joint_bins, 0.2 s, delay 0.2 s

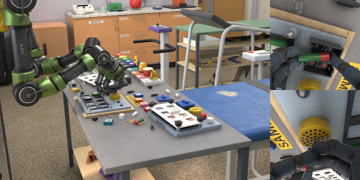R joints -7 -8 124 12 -70 -156, 468 -91 855, 5 45 -89, -99 10 0, 0, tips 0 -5 127, 12 5 131, -12 5 131. L joints -41 5 111 -31 -89 -135, 453 -25 843, 1 0 -100, 98 19 1, 49, tips 0 34 145, 12 -34 146, -12 -31 147. Torso joints 577. Base. Camera 69 -1721 1387, 28 91 -30, 95 -30 -3

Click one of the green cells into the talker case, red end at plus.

128 128 127 128 129 128 0 128 137 120 128 120 122 128 120 122 128 128 128 128 128 129 86 128 125 128 128 132 128 128 129 127 128 128 128 128
